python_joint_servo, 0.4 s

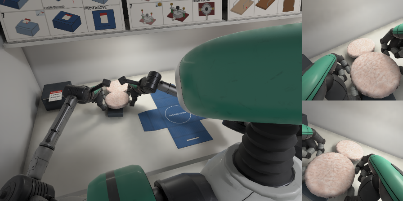R joints 69 9 -57 81 22 -72 69, 652 73 856, 13 32 -94, 99 -11 10, 18, tips 16 24 106, 17 70 107, 6 43 75, -10 40 66, -21 39 60. L joints 62 44 -44 89 59 -56 31, 664 177 855, 7 -35 -93, -99 9 -11, 18, tips 16 -24 106, 17 -70 107, 6 -44 74, -10 -40 66, -22 -39 60. Torso joints 176. Base. Camera -15 202 1406, 73 -26 -63, -33 -94 0
right.servo_j([1.212, 0.163, -0.994, 1.418, 0.382, -1.248, 1.199])
right.gripper.move(0.018)
right.move_thumb(0.016, 0.024, 0.106)
right.move_index(0.017, 0.070, 0.107)
right.move_middle(0.006, 0.043, 0.075)
right.move_ring(-0.010, 0.040, 0.066)
right.move_little(-0.021, 0.039, 0.060)
left.servo_j([1.081, 0.761, -0.762, 1.551, 1.022, -0.984, 0.540])
left.gripper.move(0.018)
left.move_thumb(0.016, -0.024, 0.106)
left.move_index(0.017, -0.070, 0.107)
left.move_middle(0.006, -0.044, 0.074)
left.move_ring(-0.010, -0.040, 0.066)
left.move_little(-0.022, -0.039, 0.060)
torso.move(0.176)
base.move(0.000, 0.000, 0.000)

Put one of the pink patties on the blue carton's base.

right.servo_j([1.115, 0.394, -0.954, 1.715, 0.434, -1.302, 1.205])
right.move_thumb(0.018, 0.024, 0.106)
right.move_index(0.016, 0.070, 0.108)
left.servo_j([1.063, 0.722, -0.832, 1.731, 0.853, -1.037, 0.779])
left.gripper.move(0.019)
left.move_thumb(0.018, -0.023, 0.106)
left.move_index(0.016, -0.070, 0.107)
left.move_ring(-0.010, -0.041, 0.067)
left.move_little(-0.021, -0.040, 0.060)
